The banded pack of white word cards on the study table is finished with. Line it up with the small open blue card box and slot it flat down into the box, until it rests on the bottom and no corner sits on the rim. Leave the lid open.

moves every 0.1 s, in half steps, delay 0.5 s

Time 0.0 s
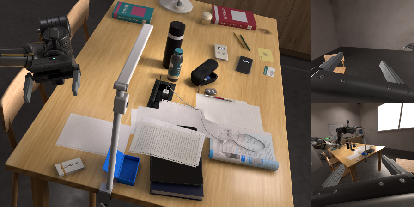C539 R361684353579507560561489421110e254712327 L458657431510507401404527492110e441701536

hold
R500498500
R500494500
R500490500e500490500 Le496500501
R500484500e498482500 Le492500500
R500478500e498478500 L498502500e490500501
R498474500e500474500 Le488500501
R498470500e500470500 Le488498501
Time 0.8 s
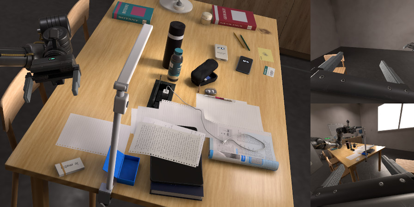C539 R361684353579507560561489421110e254712327 L458657431510507401404527492110e441701536

R500466500e500464500 Le485496500
R500462500e500462500 Le484496500
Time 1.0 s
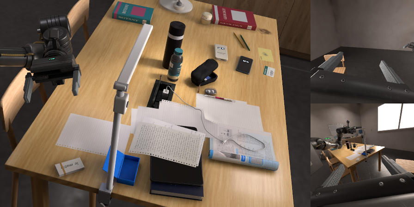C539 R361682353579507560561489421110e254710327 L458657431510507401404527492110e440701536

R500458500e500458500 Le482494501
R500456500e500458500 Le480494501
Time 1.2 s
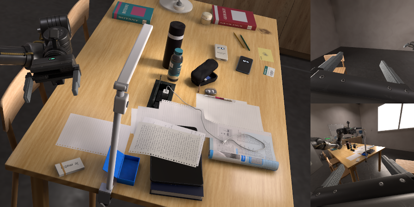C539 R361680353579507560561489421110e254708327 L458657431510507401404527492110e439701536

R500454500e500456500 Le480492501
R500454500e502456500 L500500500e479492499
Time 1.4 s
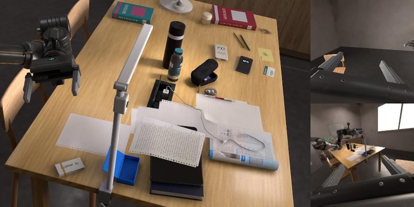C539 R361677353579507560561489421110e254704327 L458657431510507401404527492110e438701536

R500452500e502454500 Le477490500
R500452500e500454500 Le475490500
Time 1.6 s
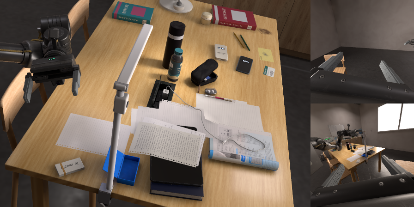C539 R361673353579507560561489421110e254700327 L458657431510507401404527492110e436700536

R498452500e500454500 Le475488500
R498454500e498456500 Le475488500
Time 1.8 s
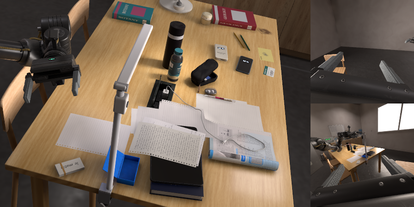C539 R361668353579507560561489421110e254696327 L458657431510507401404527492110e434699536

R500458500e498456500 Le475488500
R500460500e498458500 L500500500e475486498
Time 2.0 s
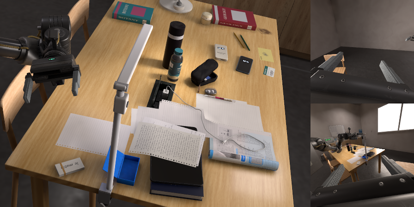C539 R361664353579507560561489421110e254691327 L458657431510507401404527492110e432698536

R500464500e499460502 Le475484498
R500468500e499466502 Le479486499
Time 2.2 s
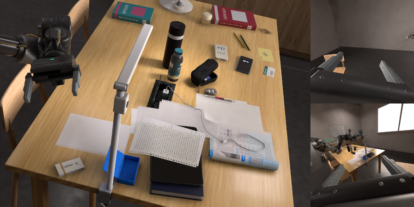C539 R361659353579507560561489421110e254686327 L458657431510507401404527493110e429697536

R500474500e500472500 Le484488500
R500478500e500478500 L500498500e487490499
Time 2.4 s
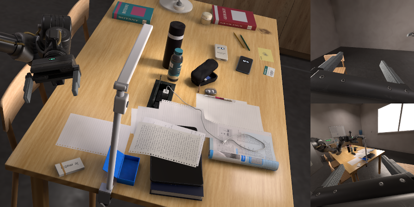C539 R361654353579507560561489421110e254682327 L458657431510507401404527492110e427696536

R500482500e500482500 Le491492498
R500486500e500488500
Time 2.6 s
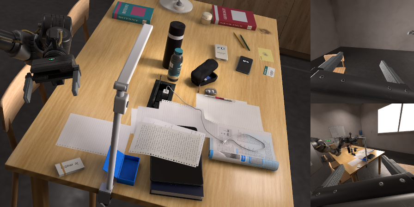C539 R361650353579507560561489421110e254678327 L458657431510507401404527492110e424695536

hold
hold
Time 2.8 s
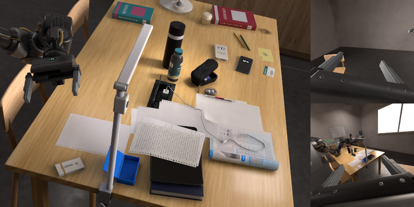C539 R361647353579507560561489421110e254675327 L458657431510507401404527493110e422694536

hold
L500514508502498501500
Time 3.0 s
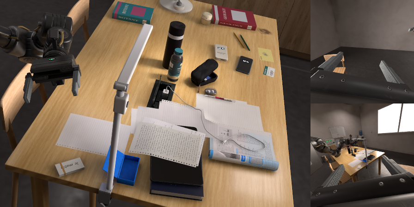C539 R361645353579507560561489421110e254673327 L458657431510507401404527492110e421693535

L501530518505496503500
L500552533510494506500
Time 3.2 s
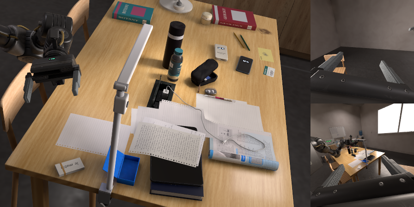C539 R361644353579507560561489421110e254672327 L458657431510507401404527492110e421693535

L502568541515492509500
L504586548521488511500
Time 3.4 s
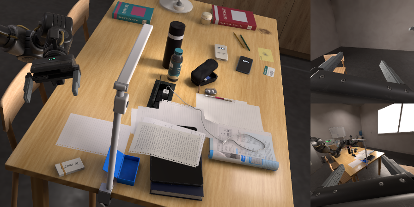C539 R361644353579507560561489421110e254672327 L458657431510507401404527492110e421693535

L505594552524486514500
L505598552527484516500
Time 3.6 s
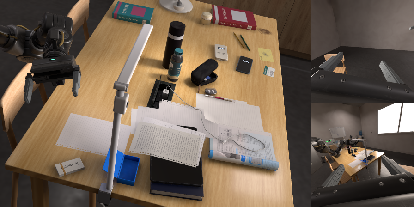C539 R361644353579507560561489421110e254672327 L458660432511509401404526492110e419694536

L505594550529484517500
L504592548531484517500
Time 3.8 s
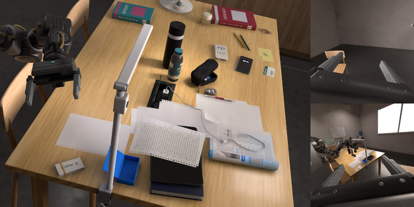C539 R361644353579507560561489421110e254672327 L458666436513514402403524490110e415695539

L506588546531484517500
L505586542529482517500
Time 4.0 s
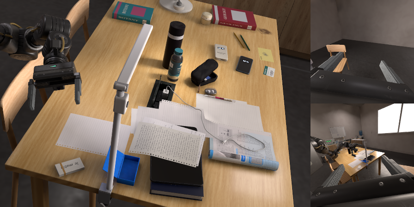C539 R361644353579507560561489421110e254672327 L459676442517522404403520488110e410695543

L504582538529482517500
L503580536529482517500
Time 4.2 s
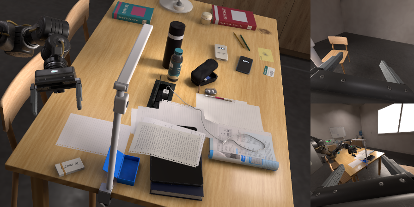C539 R361644353579507560561489421110e254672327 L459685447521532408403516484110e406694546

L505580536532484519500
L507580533532484519500e523462517
